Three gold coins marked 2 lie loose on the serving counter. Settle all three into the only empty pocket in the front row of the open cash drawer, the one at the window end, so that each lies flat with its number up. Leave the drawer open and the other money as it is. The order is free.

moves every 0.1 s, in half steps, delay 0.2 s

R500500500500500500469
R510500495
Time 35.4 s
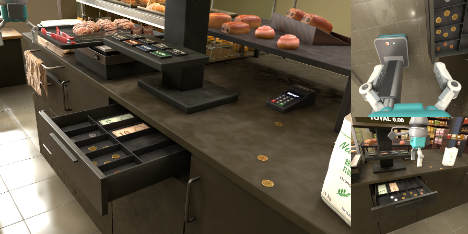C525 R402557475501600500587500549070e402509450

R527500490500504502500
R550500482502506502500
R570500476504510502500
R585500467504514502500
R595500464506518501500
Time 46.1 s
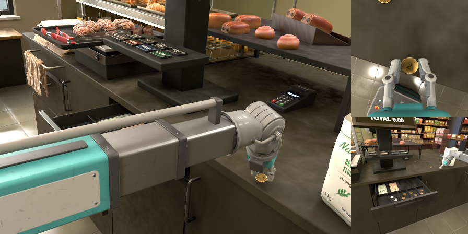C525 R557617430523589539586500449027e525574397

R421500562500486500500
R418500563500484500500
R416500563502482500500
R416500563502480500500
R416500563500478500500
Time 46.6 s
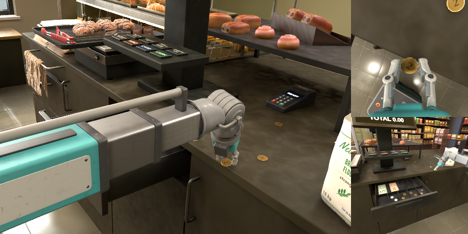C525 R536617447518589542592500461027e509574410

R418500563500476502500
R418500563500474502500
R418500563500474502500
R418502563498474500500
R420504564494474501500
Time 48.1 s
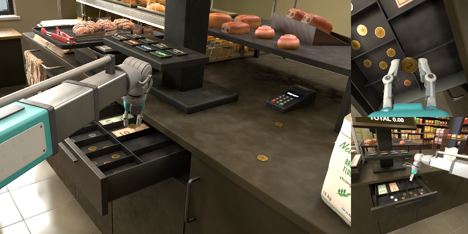C525 R469621499492596527595500531027e464574463

R418500563500478502500
R418498563500480502500
R419498561500480500500
R419500561500482500500
R419500561500484500500
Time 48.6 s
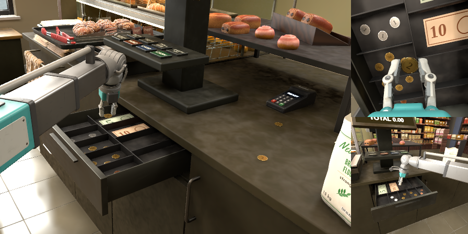C525 R446621517487596523586500550027e447574482

R427500556500488502500
R438500549502490502500
R450500540502492500500
R461498529
R474498518500498500500
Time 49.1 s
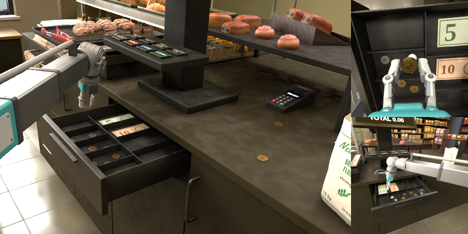C525 R428621531484596522580500560027e432574496

R485498511
R494500505
hold
hold
hold
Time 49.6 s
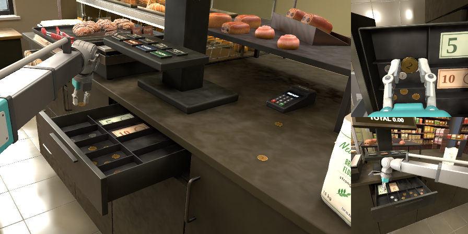C525 R424621534484596522579500561027e428574499

R500508500e500510500
R500524500e500524500
R500538500e500538500
R500550500e500542502
R500558500e498544506
R500556500e498544504
R500554500e500542502
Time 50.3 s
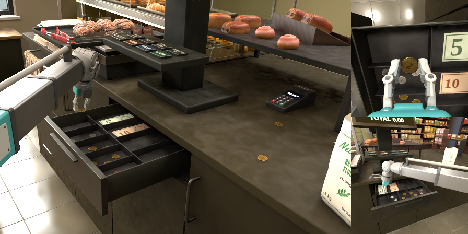C525 R424629534484596521579500561027e428583500

R500554500e500544500
R500554500e500542500
R500550500e502544500
R500538500e502540496
hold
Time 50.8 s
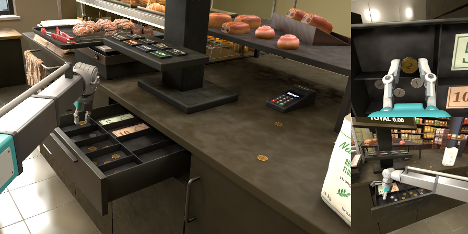C525 R424642534484597521579500561027e428596500

hold
R500498498
hold
R500500500
hold
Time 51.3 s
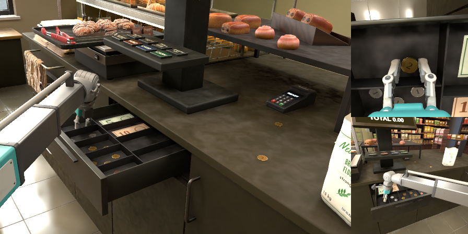C525 R424646534484596522579500561027e428599499

R500502500496500498500
R500504500491500493500
hold
R500502502496500498510
R500500500498500498508
hold
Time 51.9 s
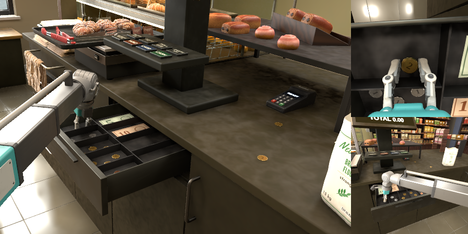C525 R423646535487597518579500561027e427599501

hold
hold
hold
R500496500
R500486500e500486502
R500470500e500470502
